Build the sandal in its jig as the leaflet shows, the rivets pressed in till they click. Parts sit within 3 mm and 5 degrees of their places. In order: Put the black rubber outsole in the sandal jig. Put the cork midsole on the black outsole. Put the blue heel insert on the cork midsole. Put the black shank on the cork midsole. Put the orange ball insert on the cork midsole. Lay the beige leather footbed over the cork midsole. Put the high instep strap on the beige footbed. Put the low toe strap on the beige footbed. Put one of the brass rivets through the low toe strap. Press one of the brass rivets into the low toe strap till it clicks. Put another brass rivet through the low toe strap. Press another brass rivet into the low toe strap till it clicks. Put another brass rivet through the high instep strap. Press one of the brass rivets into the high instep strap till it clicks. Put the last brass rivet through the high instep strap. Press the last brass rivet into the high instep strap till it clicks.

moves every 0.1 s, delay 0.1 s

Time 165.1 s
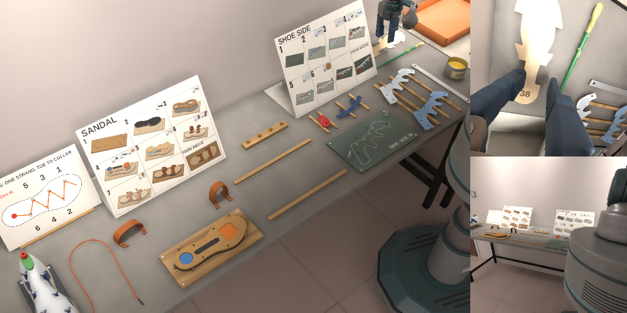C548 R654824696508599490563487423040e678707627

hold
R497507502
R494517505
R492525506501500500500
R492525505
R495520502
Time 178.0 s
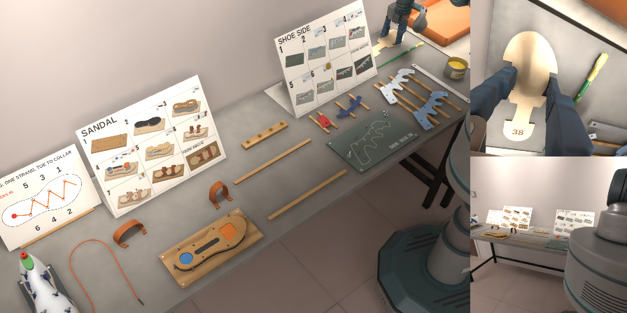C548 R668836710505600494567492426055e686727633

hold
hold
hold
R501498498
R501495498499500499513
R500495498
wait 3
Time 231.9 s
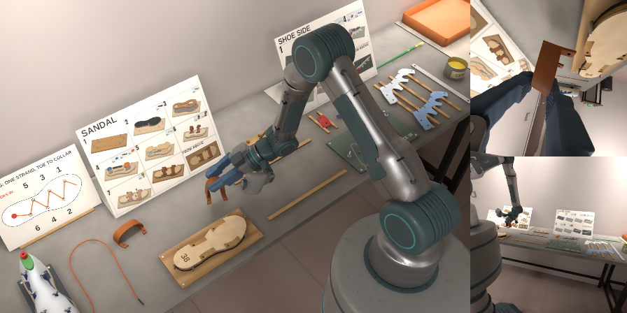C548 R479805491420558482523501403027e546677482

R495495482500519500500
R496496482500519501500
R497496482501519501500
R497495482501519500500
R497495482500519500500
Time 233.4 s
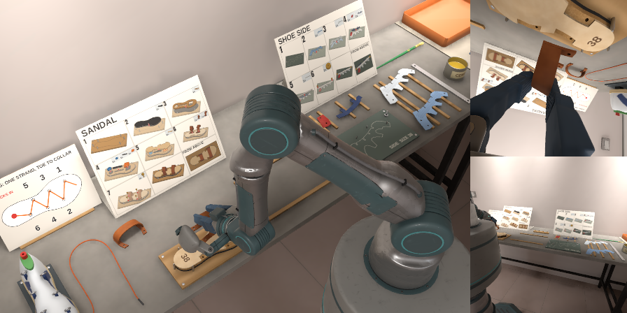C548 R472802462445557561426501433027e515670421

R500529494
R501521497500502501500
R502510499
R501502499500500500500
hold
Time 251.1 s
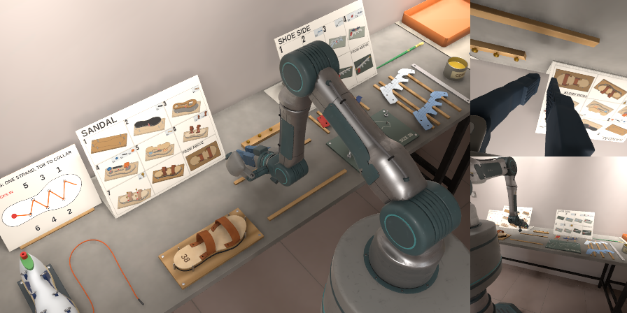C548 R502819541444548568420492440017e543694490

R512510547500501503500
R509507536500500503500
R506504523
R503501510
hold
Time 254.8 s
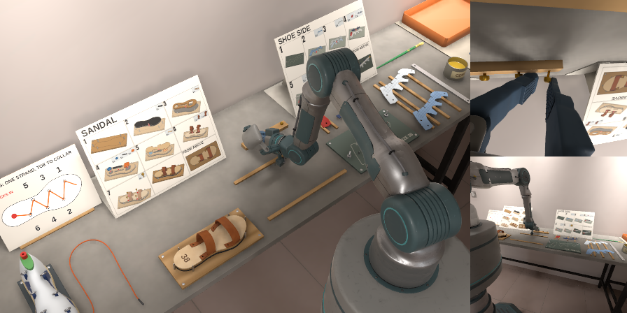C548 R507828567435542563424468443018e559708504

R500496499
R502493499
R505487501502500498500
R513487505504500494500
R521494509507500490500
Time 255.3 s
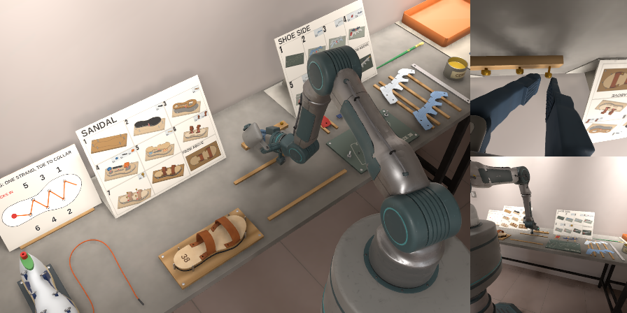C548 R508825567436542564424470443016e559705503

R523500509508500490500
R518501507506500492500
R511500504504500495500
R505499501
hold
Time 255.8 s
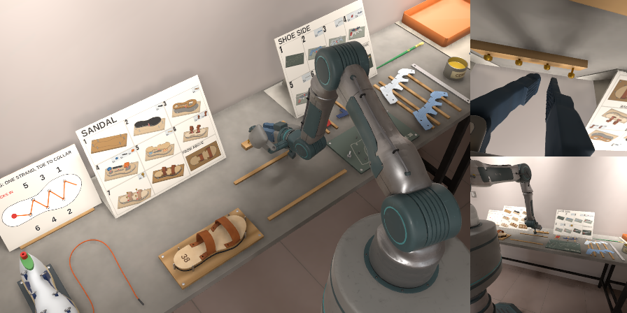C548 R517824571442544568421488441016e563703504

hold
hold
hold
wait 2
R496504504
R493510508
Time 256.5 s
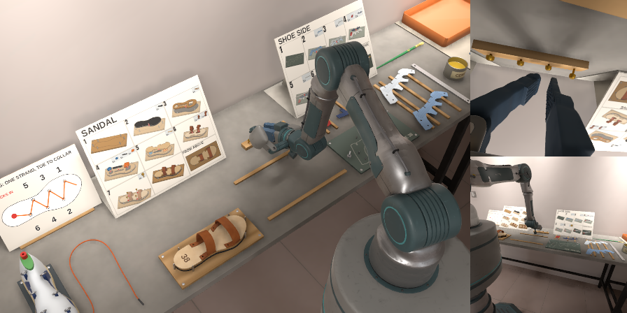C548 R518824571442544569420488441016e563703504

R494514507
R498512503
R501506500
R502500500
hold
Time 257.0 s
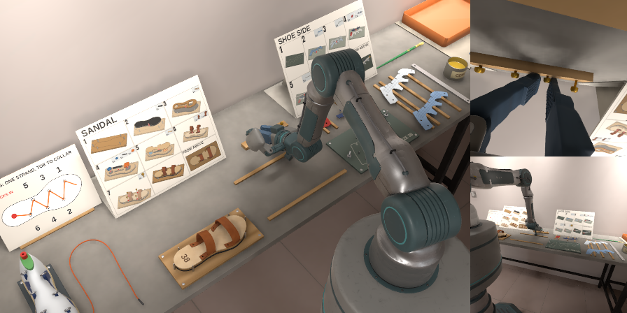C548 R515830574442544569421488441016e562710506

R501499500500501500491
hold
hold
hold
hold
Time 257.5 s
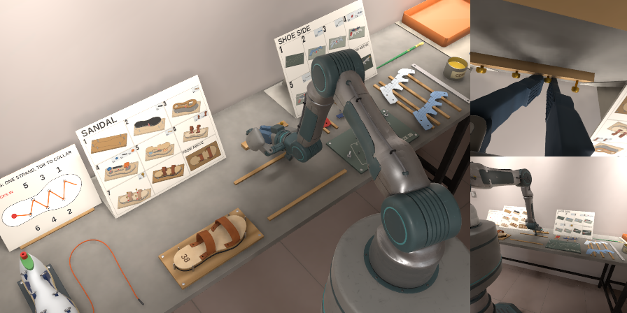C548 R516830574443544569420488441010e562710506

R501499499500500500496
R501497499
R501492499
R501489499499500501500
R502492499497500504500
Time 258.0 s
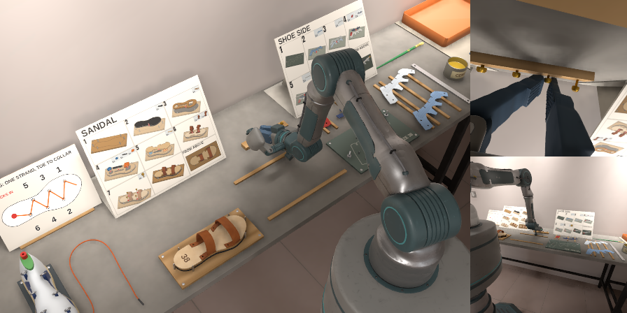C548 R516829574443544569420488441010e562709505

R503497499495500507500
R504499499493499509500
R504499499493499509500
R503499499495500507500
R502499499497500504510
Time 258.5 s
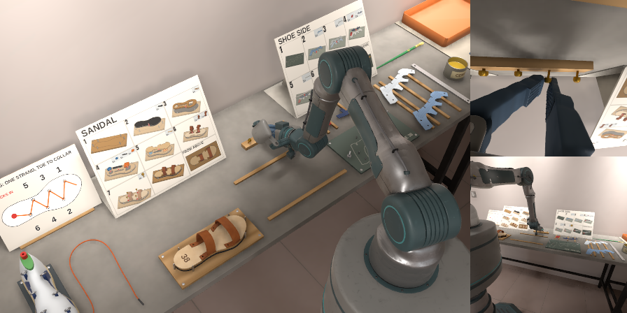C548 R517828574437543564423472443010e566708507

R501499499499500501506
hold
hold
hold
hold
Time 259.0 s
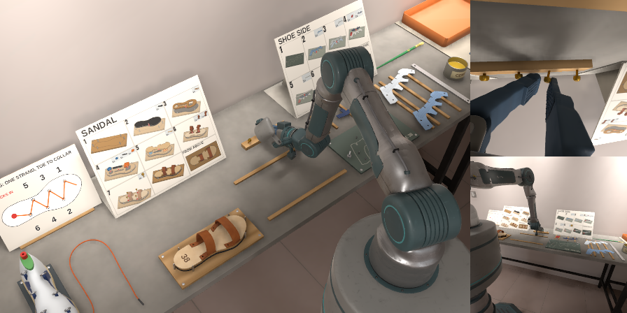C548 R517828574435542563424468443016e567709507

R500497499
R500496499
R501492499
R505487501502500498500
R513487504504500494500
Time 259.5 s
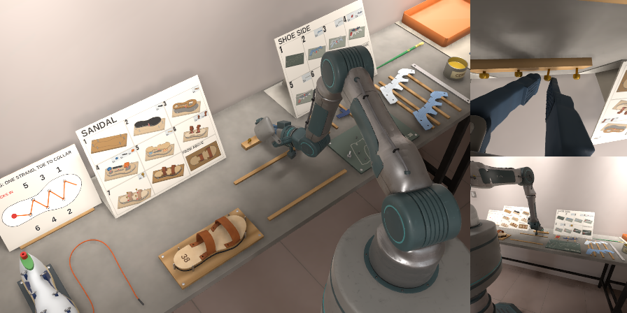C548 R517826574435542563424468443016e567708507

R522495508507500490500
R523500509508500490500
R518502507506500492500
R511500504504500495500
hold
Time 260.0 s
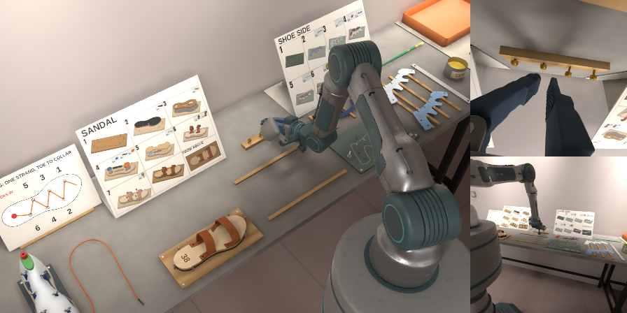C548 R527824578441544568421486441016e572704507

hold
hold
hold
hold
hold
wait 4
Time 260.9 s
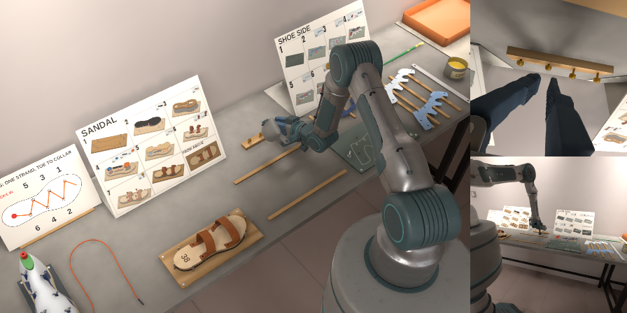C548 R528824578442544569420488441016e572704507

hold
R496505504
R492511508
R493513507
R498511503
R501505500
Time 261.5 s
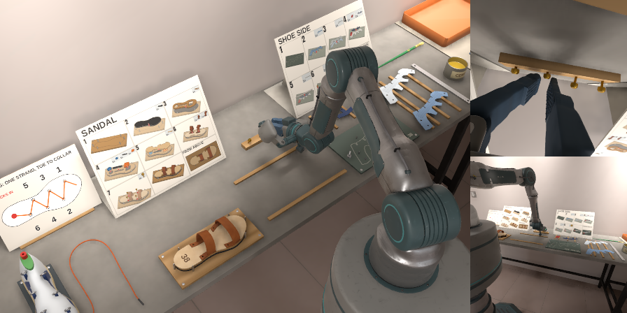C548 R525829581442545568420488441016e571709508

R502501500500501500500
hold
R501500500500500500491
hold
hold
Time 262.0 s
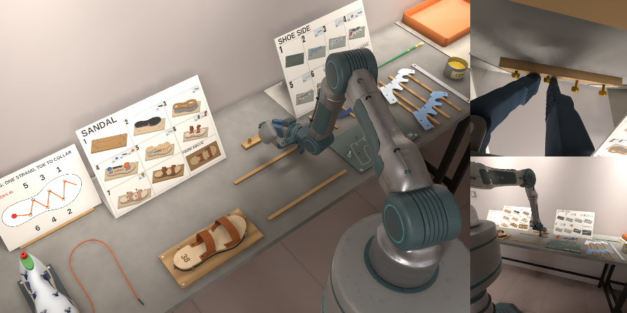C548 R526830582442544569420488441013e571711509

hold
R501497499
R501492499500500499496
R501490499499500501500
R502492499497500504500
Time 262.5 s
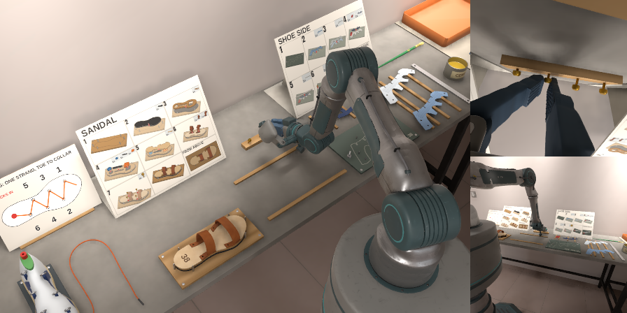C548 R526829582443545569420488441010e571710508

R503496499495500507500
R503498499493500510500
R503499499493500509500
R503499498495500507500
R502499498497500504510
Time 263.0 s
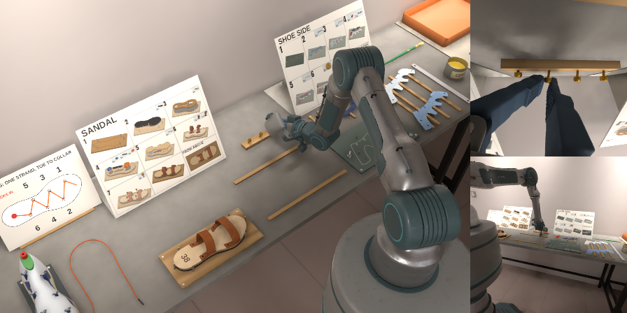C548 R527828582436543564423471443010e575710509

R501499498499500501506
hold
R500498499
hold
R499497499
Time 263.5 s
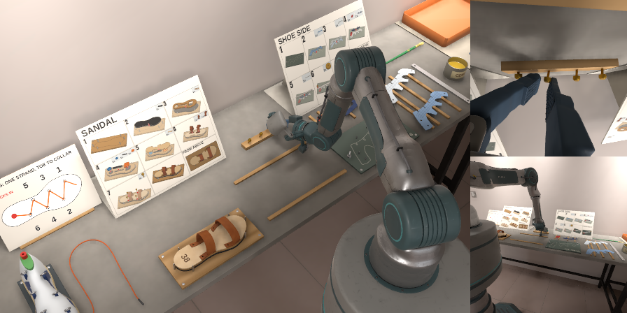C548 R527828582435543563424468444016e576710510

R501492499501500499500
R505486501502500498500
R512487504504500495500
R521494508507500490500
R523500509508500489500
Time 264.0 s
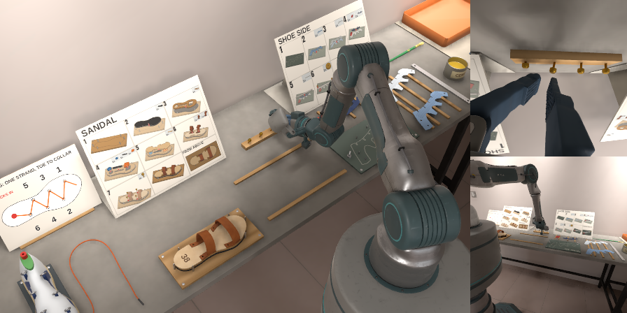C548 R531824583438544565422475442016e577706509

R518501507506500492500
R511500504504500495500
hold
hold
hold
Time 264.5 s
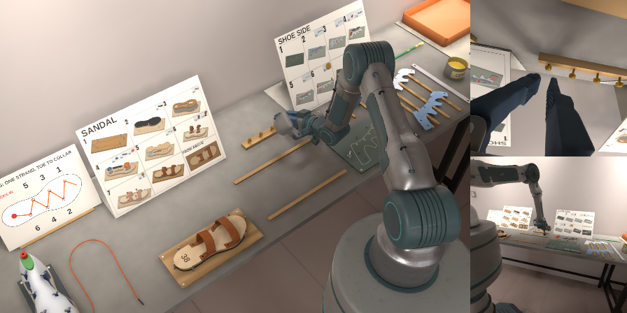C548 R538824586443545569420489441016e580706510

hold
R500499499
hold
hold
hold
R496504504
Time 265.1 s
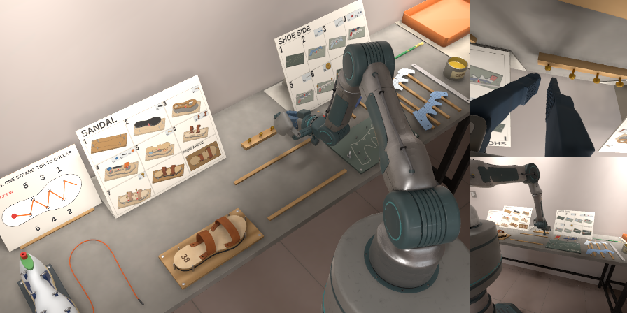C548 R538824586443545569420489441016e580706510

R493510508
R494513506
R498511502
R501506500
R501501500
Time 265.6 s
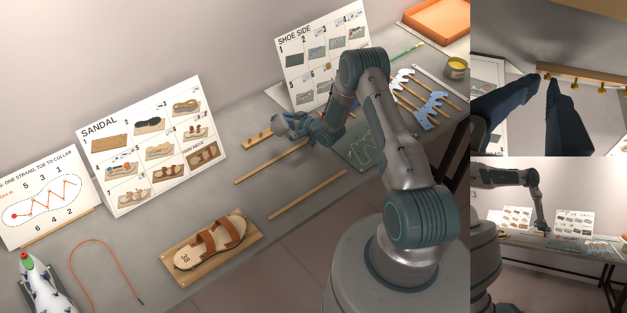C548 R536830589443545569420488441016e579712511

R501500500
hold
hold
R501500500500500500491
hold
hold
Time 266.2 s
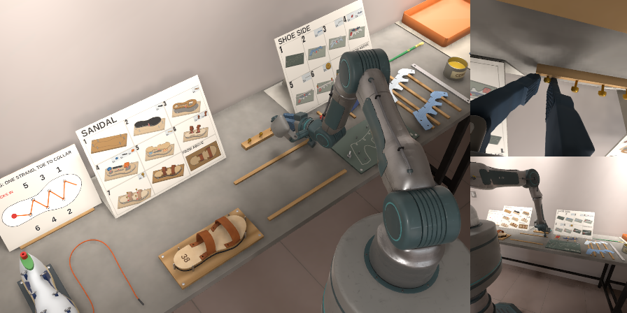C548 R536830589442544569420488441016e579713511

hold
R500499499
R500495499500501500496
R501490499
R501490499498500503500
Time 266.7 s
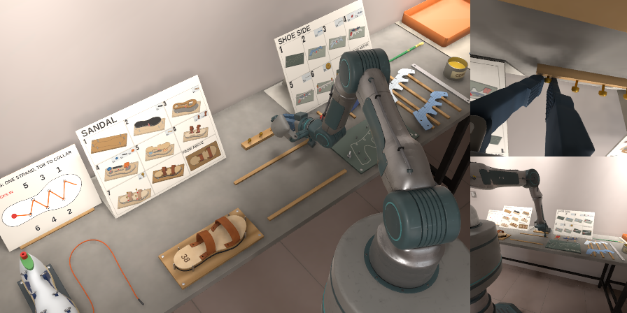C548 R536830589443544569420488441010e579712511

R502495499495500506500
R503499499494500508500
R504499499493500509500
R503499498494500508500
R502499498496500506510
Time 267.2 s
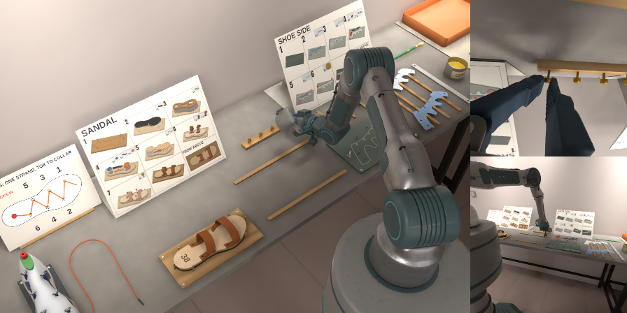C548 R537828589438543565422474443010e583711511

R501499498498500503506
hold
hold
R500498499
R499497499
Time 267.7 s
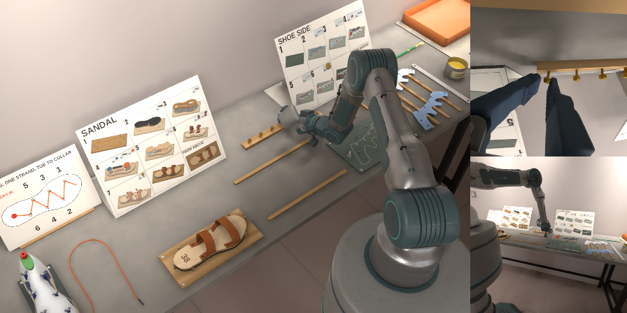C548 R538828589435542563424467444016e584712512

R499495499
R499488498501500498500
R500483496503500496500
R501487494506500492500
R501495493508500489500
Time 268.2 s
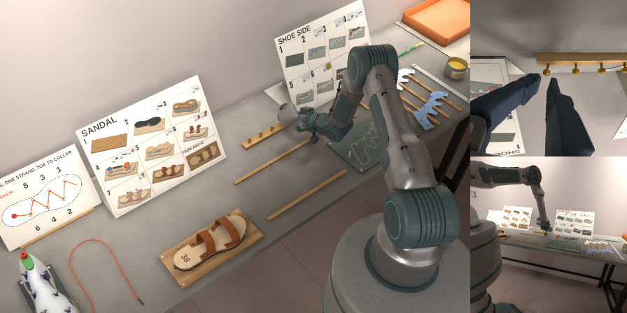C548 R537824588436543564423471443016e584708511

R501499494507500490500
R501498496505500493500
hold
R500499498501500499500
hold
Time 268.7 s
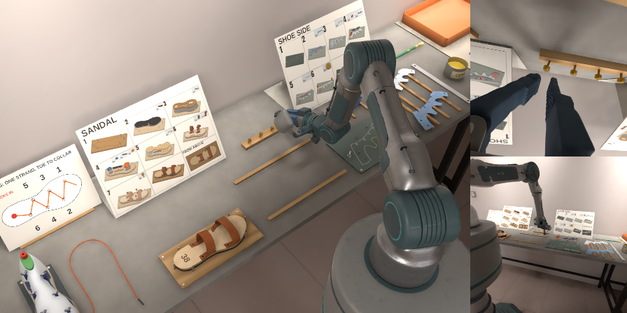C548 R538822586443545569420488441016e581704509

hold
hold
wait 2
R502489497499501499500
R504481495498503497503
R508485490496507494500
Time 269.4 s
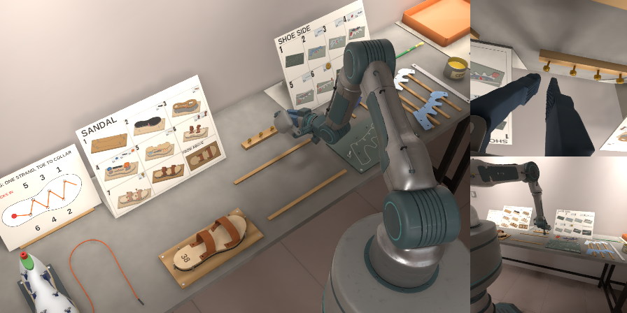C548 R538822586444545569420488442016e580703509

R513496484492510491500
R515501481490511491500
R516501480489511491500
R516502480488512492500
R515501480487512494500
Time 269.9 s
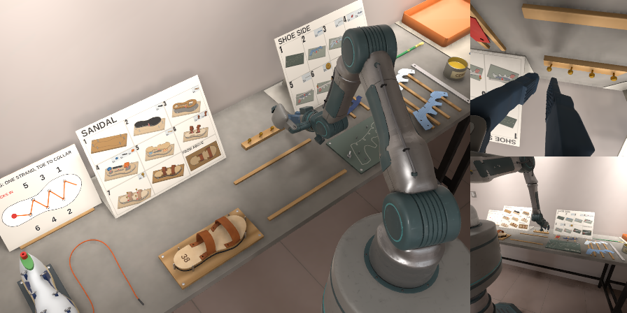C548 R545819578463562569410493458019e576689503

R515501480486512496500
R515500481486512497500
R514500481486512498500
R514500481486512500500
R513500481486512501500
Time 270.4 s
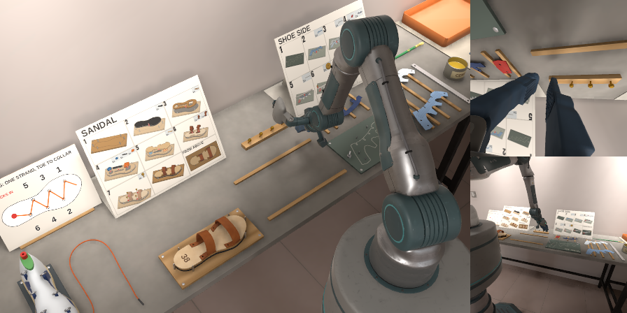C548 R553820568482580557402491481019e574679497

R513500483487512501500
R509500489488512502500
R504501497488513503500
R497502507489513503500
R491503513489513503500
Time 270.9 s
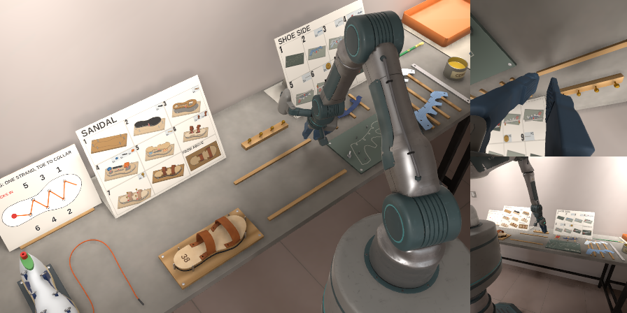C548 R558821561489591540401486507019e575676495

R487503517490514503500
R486503519490514502500
R486502519491514503500
R485502518491514504500
R485503517491513505500
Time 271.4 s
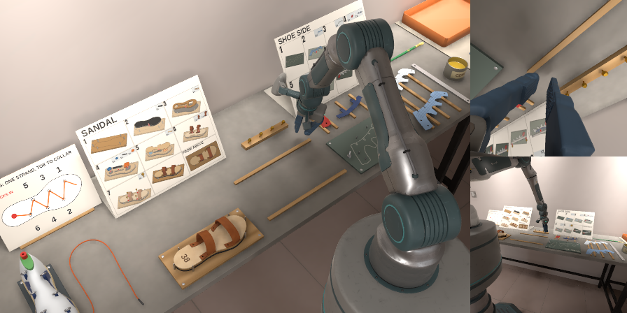C548 R552823571493597524408485536019e572684499

R485503517491512507500
R486502516491511509500
R486501516491509511500
R487501515493508512500
R487502513494507512500
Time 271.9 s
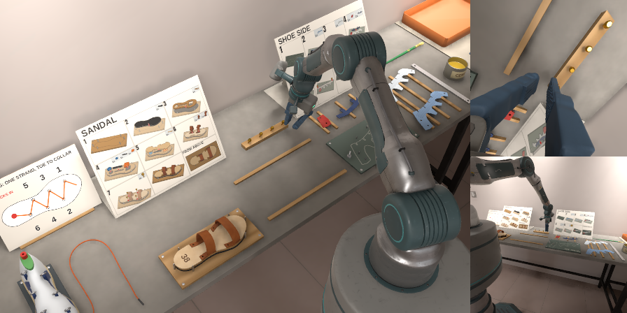C548 R544825580483598508421482558019e573698506

R490500510496504510500
R494499506498502507500
R497499502499501504500
R499499500
hold
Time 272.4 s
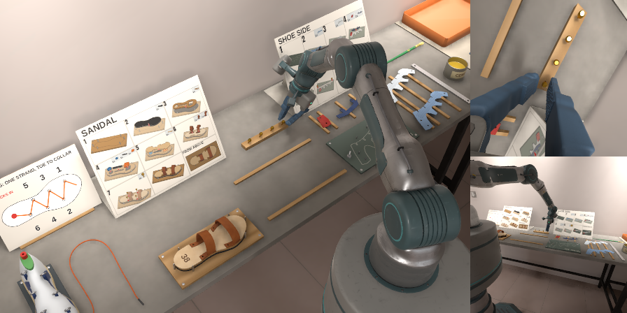C548 R539826585469595503428475565019e576706509

R500499499
hold
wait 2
R498506499
R495513499499500499500
R494516498
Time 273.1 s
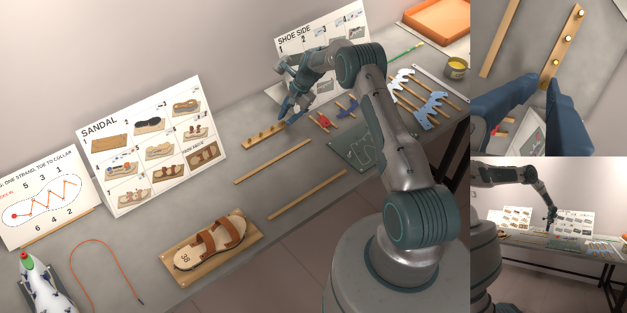C548 R539826586468595503429474565019e576707509

R495512499
R499507497
hold
hold
hold
